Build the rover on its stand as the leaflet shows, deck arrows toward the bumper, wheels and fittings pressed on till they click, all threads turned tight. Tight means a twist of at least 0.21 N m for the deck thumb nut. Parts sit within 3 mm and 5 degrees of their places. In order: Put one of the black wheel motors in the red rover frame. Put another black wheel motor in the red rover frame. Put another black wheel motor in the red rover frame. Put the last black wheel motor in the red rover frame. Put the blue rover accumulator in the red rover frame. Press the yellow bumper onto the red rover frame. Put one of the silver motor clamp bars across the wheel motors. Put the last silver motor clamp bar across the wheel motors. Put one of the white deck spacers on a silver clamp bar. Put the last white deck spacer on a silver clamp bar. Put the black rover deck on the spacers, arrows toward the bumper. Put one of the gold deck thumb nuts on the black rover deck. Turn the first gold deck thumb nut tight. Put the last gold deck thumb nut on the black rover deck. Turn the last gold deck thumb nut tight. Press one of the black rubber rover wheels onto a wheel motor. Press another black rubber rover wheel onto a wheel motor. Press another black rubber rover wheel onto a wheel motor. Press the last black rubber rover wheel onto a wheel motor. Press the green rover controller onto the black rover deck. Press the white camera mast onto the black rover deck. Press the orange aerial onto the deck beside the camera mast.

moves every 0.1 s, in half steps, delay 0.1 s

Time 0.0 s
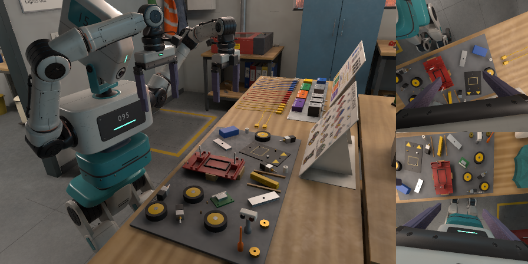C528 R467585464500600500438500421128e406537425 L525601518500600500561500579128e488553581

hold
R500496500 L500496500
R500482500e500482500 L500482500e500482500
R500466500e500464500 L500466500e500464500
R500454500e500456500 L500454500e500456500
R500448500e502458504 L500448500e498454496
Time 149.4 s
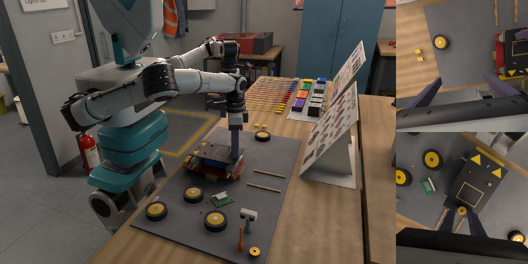C528 R529640470500600500487500599034e476555420 L530625535500600500457500410128e513569607

R500502500500392500500
R500500500500390500500
R500500500500390500500
R500500500500390500500e502514495
R500500500500390500500
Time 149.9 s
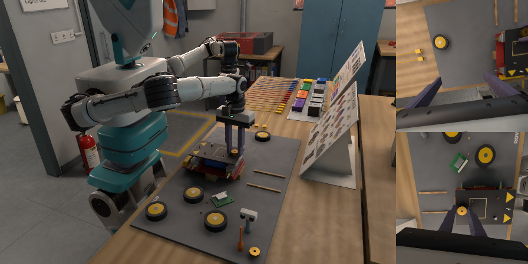C528 R529640470500600500408500539034e477560417 L530625535500600500457500410128e513569607

R500500500500392500500
R500500500500392500500
R500500500500390500500
R500500500498390501500
R500500500498390501500e502510499
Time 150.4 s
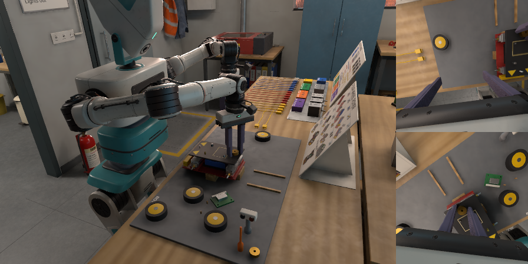C528 R529640470500600500420500441034e477565416 L530625535500600500457500410128e513569607

R500500500500390500500
R500500500500390500500
R500502500500392500500
R500500500500392500500
R500500500500398500500
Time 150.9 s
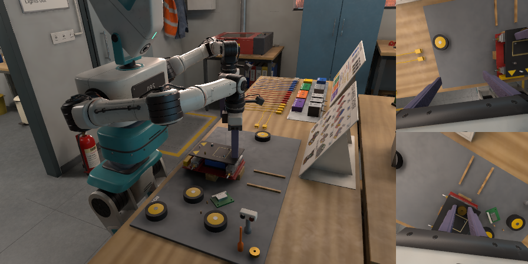C528 R529640470500600500510500400034e478569415 L530625535500600500457500410128e513569607

R500500500500436500500
R500500500498478501500
hold
R500500500500500500482
hold
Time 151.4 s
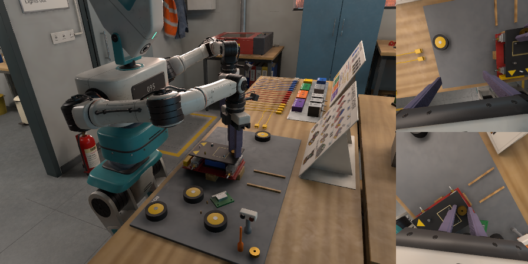C528 R529640470500600500538500407034e478570415 L530625535500600500457500410128e513569607

hold
hold
hold
hold
R500500500500508500500
R500500500500546500500e499488503
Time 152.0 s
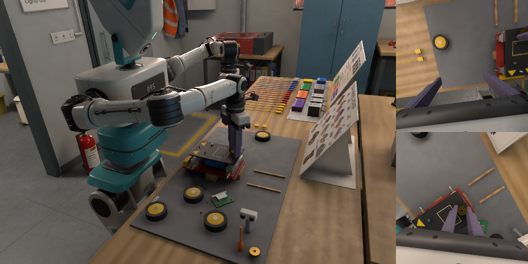C528 R529640470500600500537500407027e478570415 L530625535500600500457500410128e513569607

R500500500500588500500
R500500500500606500500
R500500500500610500500
R500500500500610500500
R500500500500610500500
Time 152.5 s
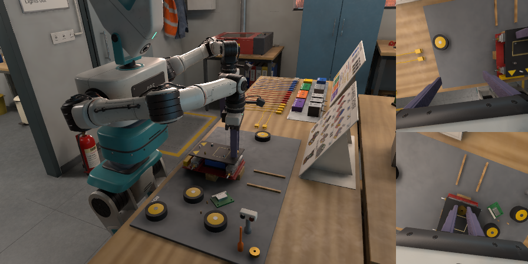C528 R529640470500600500454500411027e478566415 L530625535500600500457500410128e513569607

R500500500500610500500e499482507
R500500500500610500500
R500500500500610500500
R500500500500610500500
R500500500500610500500
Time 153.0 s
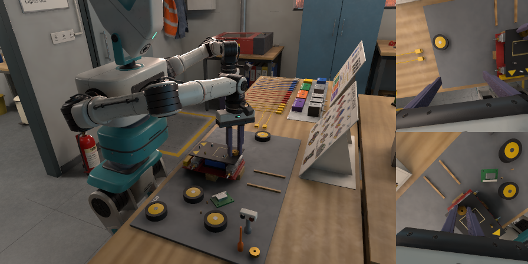C528 R529640470500600500400500494027e477562417 L530625535500600500457500410128e513569607

R500500500500610500500e497478508
R500500500500610500500
R500500500500610500500
R500498500500610500500
R500498500500610500500
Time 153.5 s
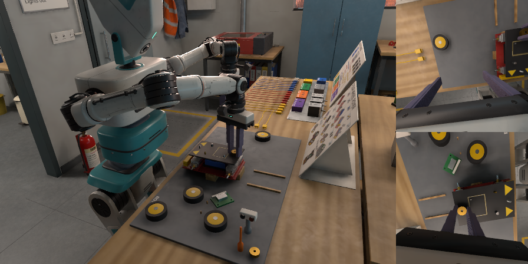C528 R529640470500600500445500583027e476557419 L530625535500600500457500410128e513569607

R500498500500610500500
R500498500500610500500e494474516
R500498500500610500500
R500498500500610500500
R500498500500610500500
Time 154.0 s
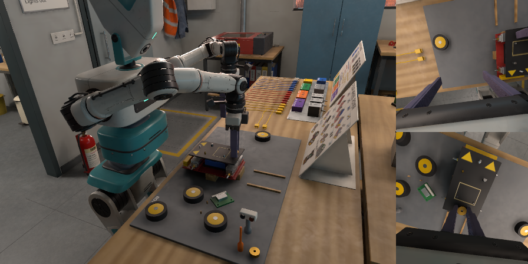C528 R529641470500600500544500590027e475551422 L530625535500600500457500410128e513569607

R500498500500610500500
R500498500500610500500
R500498500500610500500
R500498500500610500500
R500498500500610500500e492472530
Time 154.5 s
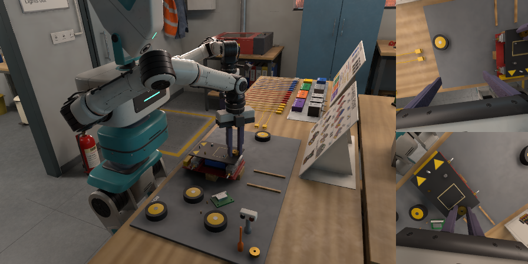C528 R529641470500600500600500507027e473545427 L530625535500600500457500410128e513569607

R500498500500610500500
R500498500500602500500
R500498500500564500500
hold
R500498500500504500500
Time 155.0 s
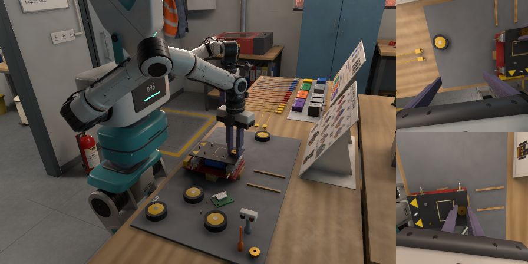C528 R529641470500600500574500433027e472540433 L530625535500600500457500410128e513569607

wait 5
R500496500
hold
hold
R500496500500500500510
R500496500500500500507
hold
hold
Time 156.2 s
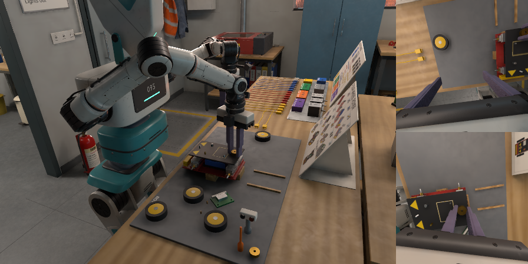C528 R529640470500600500574500432036e472540433 L530625535500600500457500410128e513569607

R498500501
hold
R498502501498474501500
R498502501498430501500
R500500500500400500500
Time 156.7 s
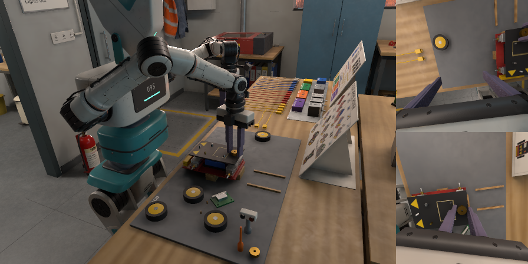C528 R529640470500600499583500444034e472542432 L530625535500600500457500410128e513569607

R502500499500392500500
R500500500500390500500
R500500500500390500500
R500500500500390500500
R500500500500390500500
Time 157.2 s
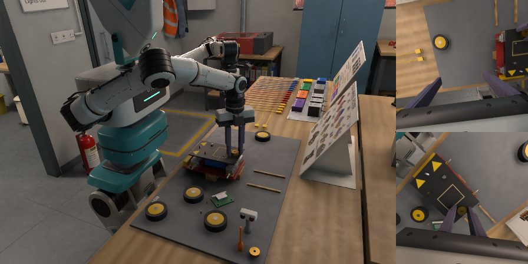C528 R529640470500600500591500542034e474548424 L530625535500600500457500410128e513569607

R500500500500390500500
R500500500500390500500
R500500500500390500500
R500500500500390500500e505518491
R500502500500390500500
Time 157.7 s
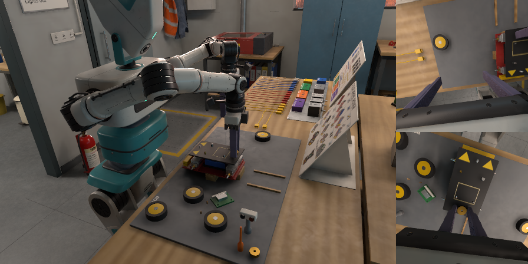C528 R529640470500600500509500600034e476555420 L530625535500600500457500410128e513569607

R500500500500390500500
R500500500500390500500
R500500500500390500500
R498500501498390501500
R501500502500390500500
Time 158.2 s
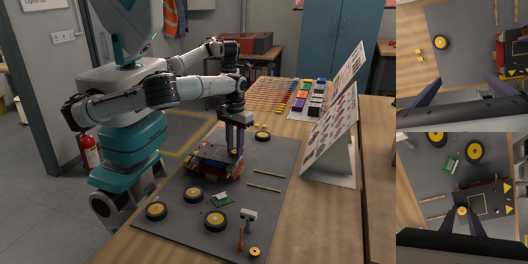C528 R529640470500600500418500558034e477560417 L530625535500600500457500410128e513569607

R500500500501390502500e503512496
R500500500500390500500
R500500500500390500500
R500502500500390500500
R502500499500390500500
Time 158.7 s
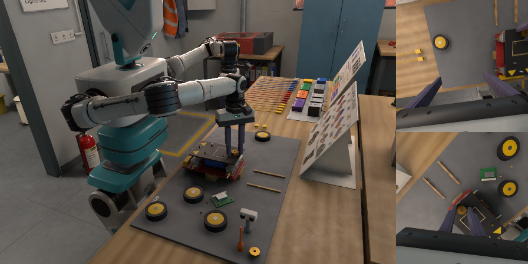C528 R529640470500600500409500458034e477565416 L530625535500600500457500410128e513569607

R500500500498390501500
R500500500500390500500
R498502501500390500500
R500500500500390500500e499502498
R500500500500390500500
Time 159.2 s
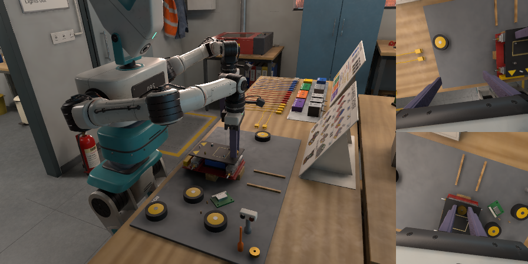C528 R529640470500600500490500400034e478568415 L530625535500600500457500410128e513569607

R500500500500414500500
R500500500500458500500
hold
hold
R500500500498502501482
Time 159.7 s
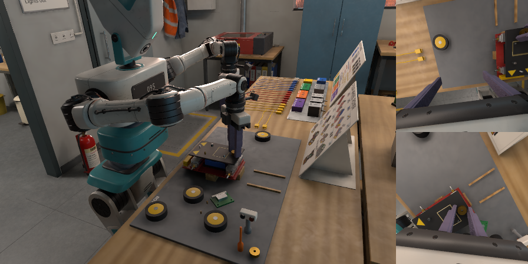C528 R529640470500600500539500408034e478569415 L530625535500600500457500410128e513569607

hold
R500500500500500500500
hold
hold
hold
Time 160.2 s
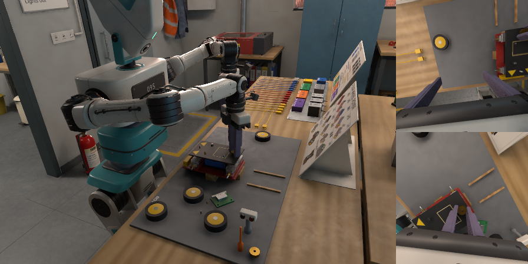C528 R529640470500600500539500408025e478569415 L530625535500600500457500410128e513569607

R500500500500526500500
R500500500500570500500
R500500500500598500500
R500500500500608500500
R500500500500610500500
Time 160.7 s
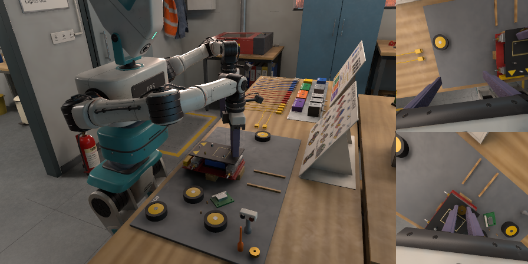C528 R529640470500600500485500401025e478567415 L530625535500600500457500410128e513569607

R500500500499610498500
R500500500499610498500e497482504
R500500500500610500500
R500500500500610500500
R500500500500610500500
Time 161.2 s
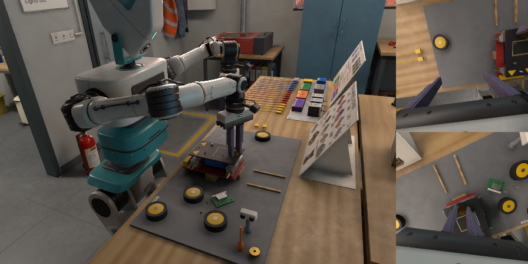C528 R529640470500600500407500463025e477564416 L530625535500600500457500410128e513569607

R500500500500610500500
R500500500500610500500e497478508
R500500500500610500500
R500500500500610500500
R500500500500610500500
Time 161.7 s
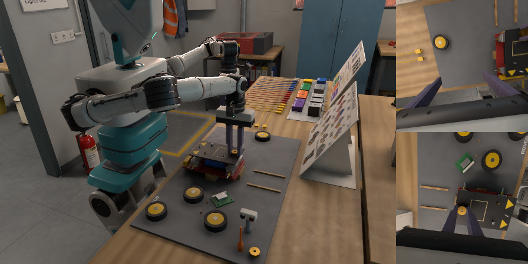C528 R529640470500600500421500561025e477559418 L530625535500600500457500410128e513569607

R500500500500610500500
R500498500500610500500
R500498500500610500500e495476513
R500498500500610500500
R500498500500610500500
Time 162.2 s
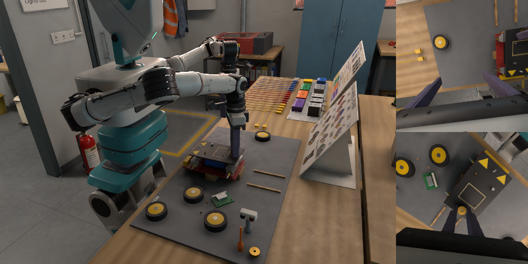C528 R529640470500600500513500599025e475553421 L530625535500600500457500410128e513569607

R500498500500610500500
R500498500500610500500
R500498500500610500500
R500498500500610500500e494472525
R500498500500610500500
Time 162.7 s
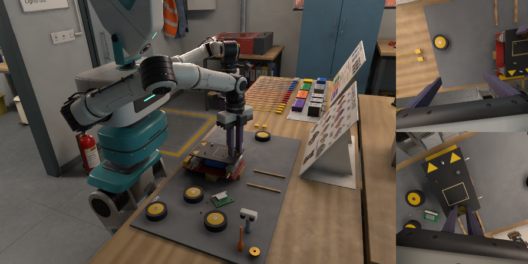C528 R529640470500600500592500539025e474547425 L530625535500600500457500410128e513569607

R500498500500610500500
R500498500500610500500
R500498500500610500500
R500498500500586500500
R500498500500542500500
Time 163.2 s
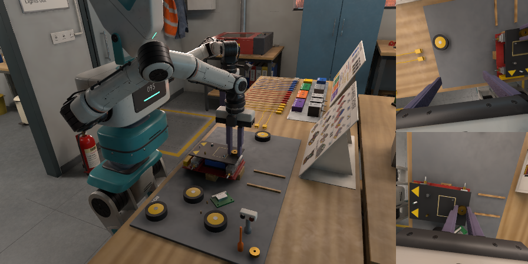C528 R529640470500600500581500441025e472541432 L530625535500600500457500410128e513569607

hold
hold
R500498500500500500510
R500498500500500500509
hold
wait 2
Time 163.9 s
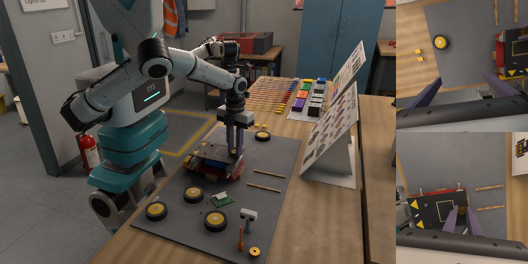C528 R529640470500600500574500433035e472541432 L530625535500600500457500410128e513569607

hold
R500500500500492500500
R498500501500452500500
R498502501500412500500
R500502500500394500500
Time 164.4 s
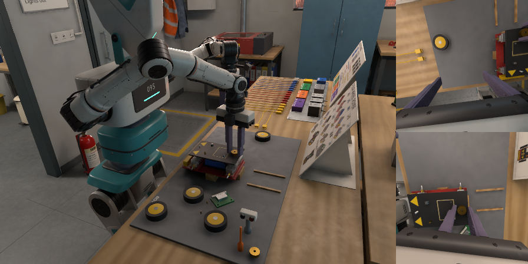C528 R529640470500600500589500454034e473543429 L530625535500600500457500410128e513569607

R502500499500390500500
R500500500500390500500
R500500500500390500500
R500500500500390500500
R500500500500390500500
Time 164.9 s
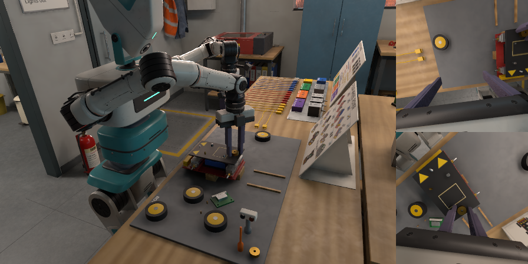C528 R529640470500600500585500553034e475550423 L530625535500600500457500410128e513569607

R500500500500390500500
R500500500500390500500e504516489
R500500500500390500500
R498500501500390500500
R500500500500390500500
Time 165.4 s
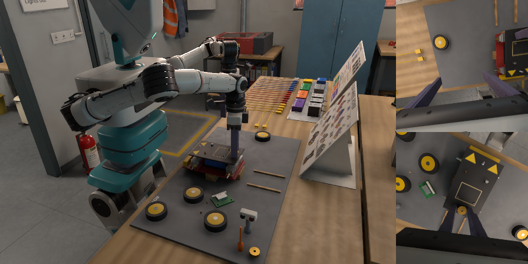C528 R529640470500600500497500600034e476556419 L530625535500600500457500410128e513569607

R500502500500390500500
R500500500500390500500
R500500500500390500500
R500500500500390500500
R500500500500390500500e502514495
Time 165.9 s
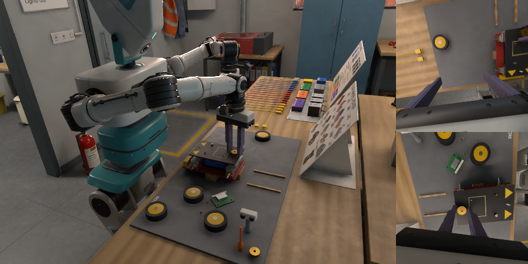C528 R529640470500600500412500548034e477561417 L530625535500600500457500410128e513569607

R500500500500390500500
R500500500500390500500
R500500500500390500500
R500500500500390500500
R500500500500390500500e502508499
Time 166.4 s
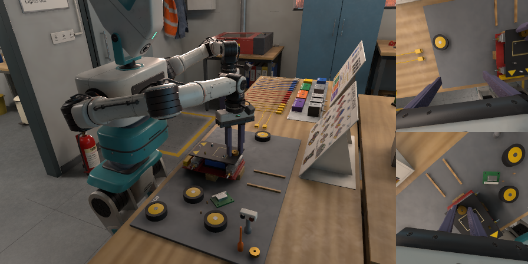C528 R529640470500600500415500448034e477566415 L530625535500600500457500410128e513569607

R500500500498390501500
R500500500498388501500
R500502500500388500500
R500500500500390500500
R500500500500398500500
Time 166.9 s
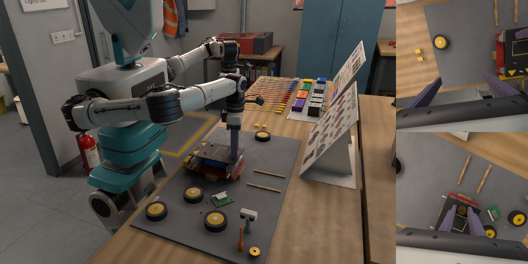C528 R529640470500600500503500400034e478569415 L530625535500600500457500410128e513569607

R501500502500436500500
hold
hold
R500500500500500500482
hold
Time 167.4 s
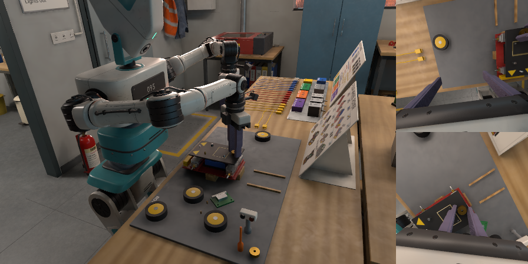C528 R529640470500600500541500409034e478570415 L530625535500600500457500410128e513569607

hold
hold
hold
hold
R500500500500508500500
R500500500500546500500
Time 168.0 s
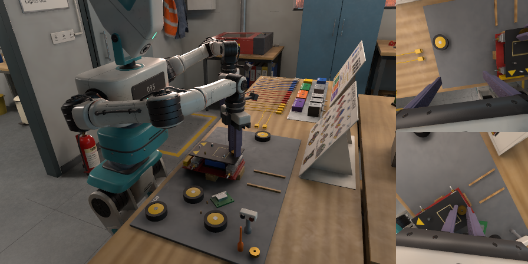C528 R529640470500600500539500408027e478570415 L530625535500600500457500410128e513569607

R500500500500588500500e500486504
R500500500500606500500
R500500500500610500500
R500500500500610500500
R500500500500610500500
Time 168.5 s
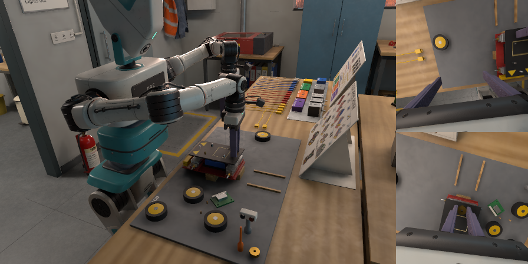C528 R529640470500600500448500415027e478567415 L530625535500600500457500410128e513569607

R500500500500610500500
R500500500500610500500e498482505
R500500500500610500500
R500500500500610500500
R500500500500610500500
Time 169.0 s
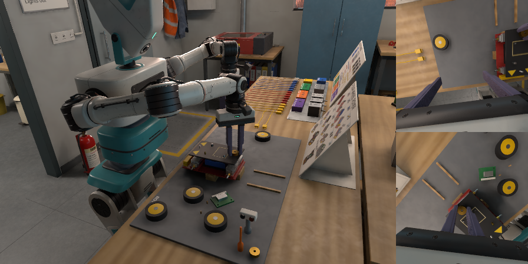C528 R529640470500600500400500502027e477563416 L530625535500600500457500410128e513569607

R500500500500610500500
R500500500500610500500e495476509
R500500500500606500500
R500500500500586500500
R500500500500566500500
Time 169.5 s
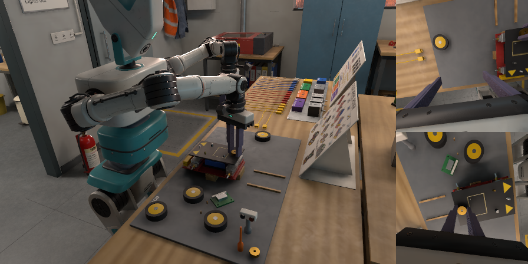C528 R529640470500600500444500583027e476558418 L530625535500600500457500410128e513569607

R500500500500556500500
R500500500500550500500
R500500500500538500500
R500500500500526500500
R500500500500520500500
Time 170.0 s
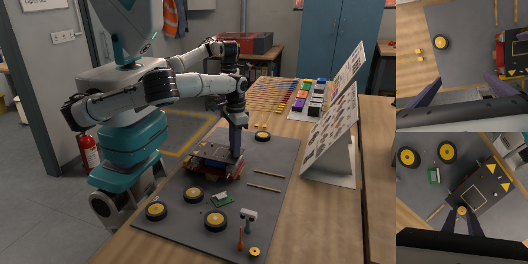C528 R529640470500600500480500598027e476556419 L530625535500600500457500410128e513569607

R500500500500518500500
R500500500500518500500
R500500500500520500500
R500500500500532500500
R500500500500544500500
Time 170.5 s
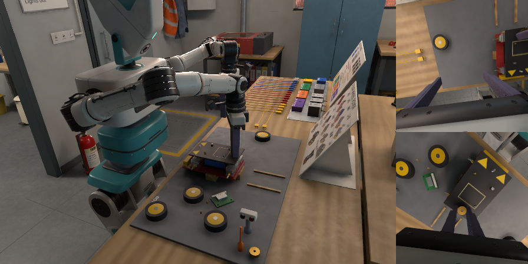C528 R529640470500600500501500600026e476555420 L530625535500600500457500410128e513569607

R500498500500550500500
R500498500500552500500
R500498500499552498500
R500498500499550498500
R500498500500540500500
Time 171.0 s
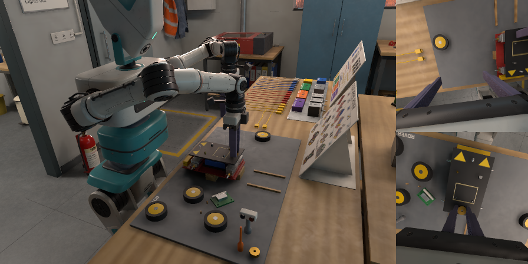C528 R529640470500600500546500589025e475553421 L530625535500600500457500410128e513569607

R500498500500526500500
R500500500500496500500
hold
hold
hold
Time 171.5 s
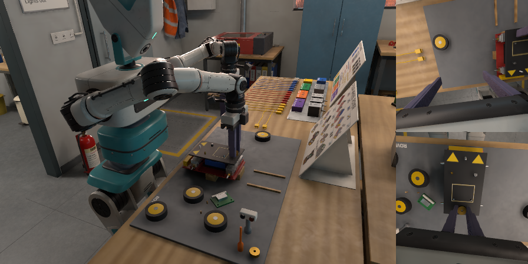C528 R529640470500600500551500586025e475553421 L530625535500600500457500410128e513569607

hold
R500500500500514500500
R500500500500532500500
R500500500500542500500
R500500500500540500500
R500500500500526500500
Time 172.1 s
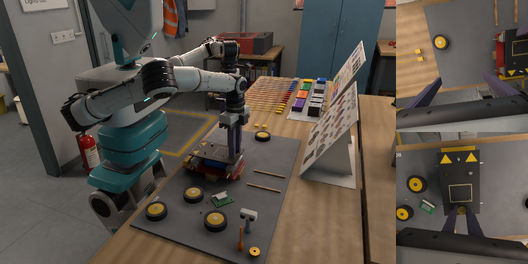C528 R529640470500600500567500574025e475551422 L530625535500600500457500410128e513569607

hold
hold
hold
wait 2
R500502500
hold
